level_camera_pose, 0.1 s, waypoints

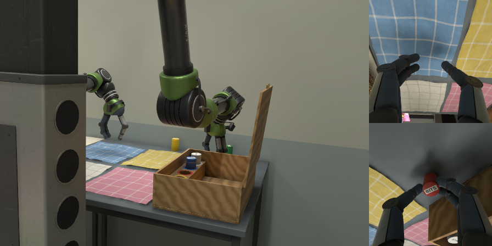R 123 344 1198, -1 100 0, 56 0 -83, 25, tips 0 -22 145, 12 19 146, -12 21 147. L -279 312 1355, 0 100 0, 93 0 -37, 44, tips 0 31 146, 12 -30 147, -12 -30 147. Base. Camera 1200, 1 18 98, 100 -5 0
R531586550499600500556500417025t500500500i500500500m500500500 L430578589500600500593500463044t500500500i500500500m500500500 B500500500

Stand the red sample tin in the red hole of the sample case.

R531581550500600500555500417011t500511497i500492498m500490497 L430578589500600500593500463043i500499500m500499500
